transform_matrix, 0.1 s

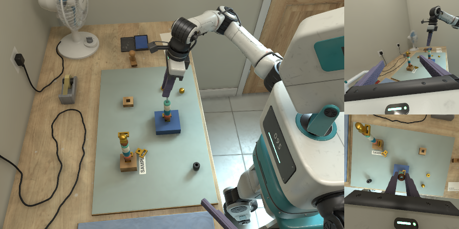R 427 -307 233, 21 0 -98, -3 -100 0, 26. L 424 174 293, 56 -83 -7, -83 -55 -6, 128. Base. Camera 488 386 1015, -7 -60 -80, -99 11 1
right matrix: 0.977 -0.025 0.213 0.427 -0.025 -1.000 -0.004 -0.307 0.213 -0.001 -0.977 0.233; gripper: 0.026
left matrix: -0.011 -0.831 0.557 0.424 -0.091 -0.554 -0.828 0.174 0.996 -0.059 -0.069 0.293; gripper: 0.128
base: 0.000 0.000 0.000

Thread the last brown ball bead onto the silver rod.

right matrix: 0.979 -0.037 0.203 0.425 -0.035 -0.999 -0.011 -0.308 0.203 0.004 -0.979 0.231; gripper: 0.000
left matrix: -0.010 -0.830 0.558 0.424 -0.091 -0.554 -0.827 0.174 0.996 -0.059 -0.070 0.293
